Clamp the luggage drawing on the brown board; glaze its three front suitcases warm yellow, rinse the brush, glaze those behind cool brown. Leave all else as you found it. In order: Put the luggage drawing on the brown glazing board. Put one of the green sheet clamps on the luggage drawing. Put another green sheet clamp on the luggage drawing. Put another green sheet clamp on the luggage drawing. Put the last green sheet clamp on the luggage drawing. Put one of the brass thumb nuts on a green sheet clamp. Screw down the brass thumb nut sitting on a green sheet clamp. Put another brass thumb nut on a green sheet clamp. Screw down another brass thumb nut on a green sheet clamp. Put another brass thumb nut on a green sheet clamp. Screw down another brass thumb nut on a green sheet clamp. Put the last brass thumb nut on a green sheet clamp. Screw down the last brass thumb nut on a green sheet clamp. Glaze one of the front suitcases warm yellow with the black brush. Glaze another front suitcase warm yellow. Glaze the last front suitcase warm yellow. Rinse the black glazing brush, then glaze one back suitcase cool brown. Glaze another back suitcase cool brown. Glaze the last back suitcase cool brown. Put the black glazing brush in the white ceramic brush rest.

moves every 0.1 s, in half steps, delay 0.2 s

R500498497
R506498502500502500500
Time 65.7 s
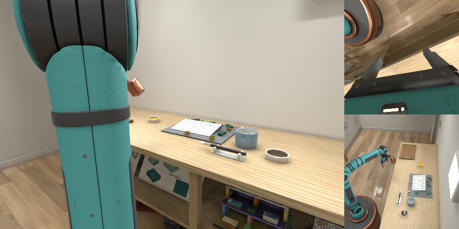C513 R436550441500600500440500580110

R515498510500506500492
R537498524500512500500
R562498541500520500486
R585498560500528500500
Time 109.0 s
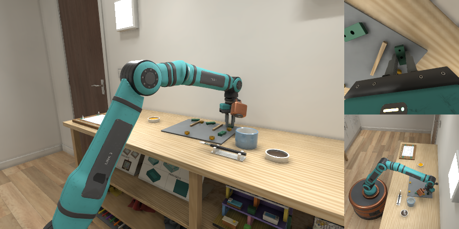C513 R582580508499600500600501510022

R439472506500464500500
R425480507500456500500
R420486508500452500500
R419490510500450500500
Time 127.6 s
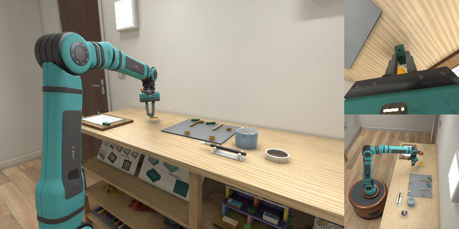C513 R465565529501600500407501463022

R373494561502462501500
R373496561502460501500
R375494562502460501500
R376496560502462501500
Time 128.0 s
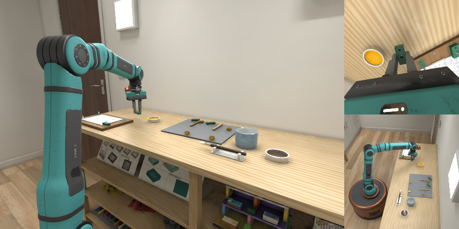C513 R444565539501600500418500443022

R387498556500466503500
R403500546500470503500
R432508531500478500500
R460514519
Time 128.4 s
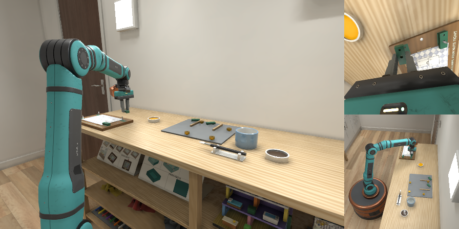C513 R424564550500600500432500427022

R482512506500494500500
hold
hold
hold
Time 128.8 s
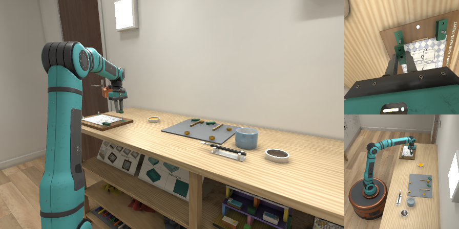C513 R417567553500600500438500421022

hold
hold
hold
R501496496
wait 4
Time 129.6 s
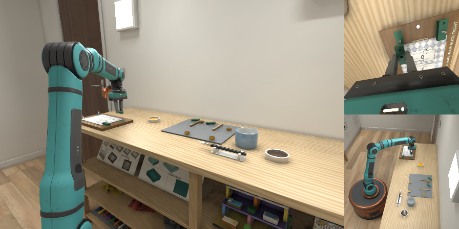C513 R417567553500600500438500421022

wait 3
R507500491
R515504484
R527510475
R530514475
R523516480
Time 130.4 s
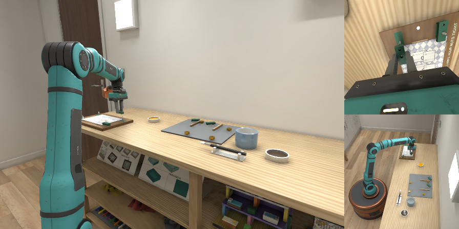C513 R419567552500600500438500421022

R513514487
R505512494
R501512496
R500514497
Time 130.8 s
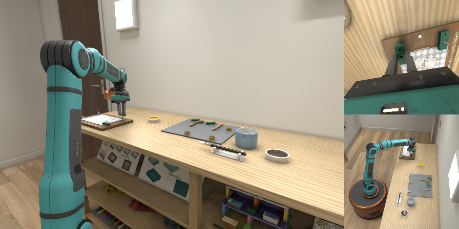C513 R423570549500600500438500421022

R500518497
R500522497
R501524496
R500522497
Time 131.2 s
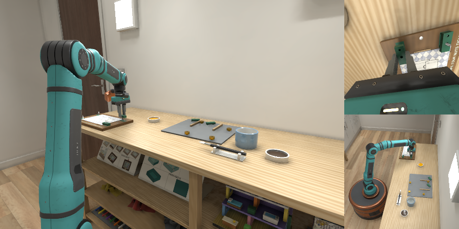C513 R423573549500600500438500421022

R500518497
hold
hold
hold
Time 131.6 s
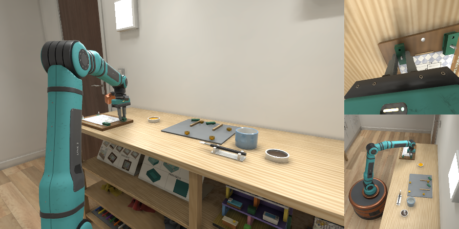C513 R423578549500600500438500421022

R500500497500500500511
hold
hold
R500496497
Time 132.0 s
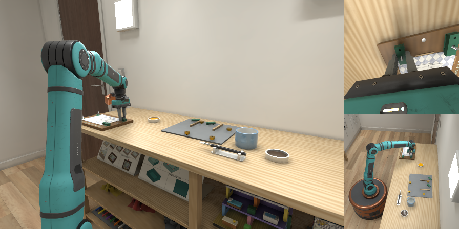C513 R423578549500600500438500421033

hold
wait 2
R500486497
R500472497
R500454497
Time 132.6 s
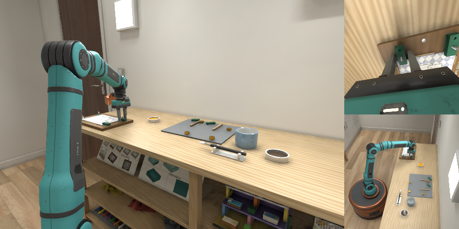C513 R423578549500600500438500421033

R501444498
R504450498
R511464496500498500500
R532478492500494500500
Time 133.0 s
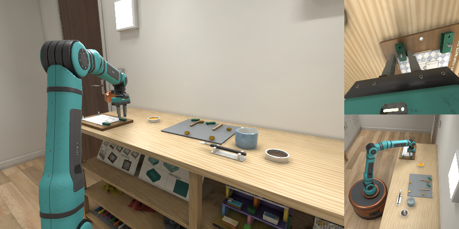C513 R423571549500600500438500421033

R556484488500490500500
R588488483500484500500
R613490480500480500500
R628492476500478500500
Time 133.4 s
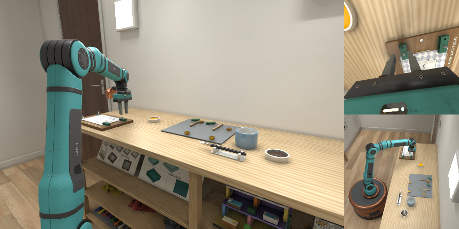C513 R429568548500600500441500419033

R635494474500476500500
R636494473500476500500
R638496474501476498500
R637496475501476498500
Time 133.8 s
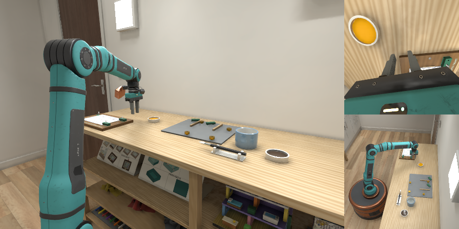C513 R447567545499600500451500413033

R637496475500476497500
R638496474498476499500
R638496474498476499500
R638494474500476500500
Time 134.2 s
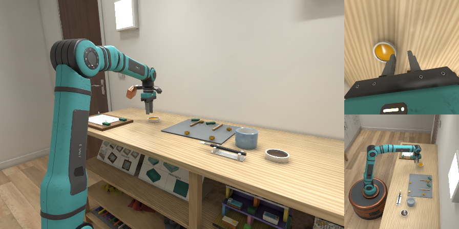C513 R473566540500600500465500406033

R638494474501476498500
R638496474501476498500
R638496474500476497500
R638496474498476499500
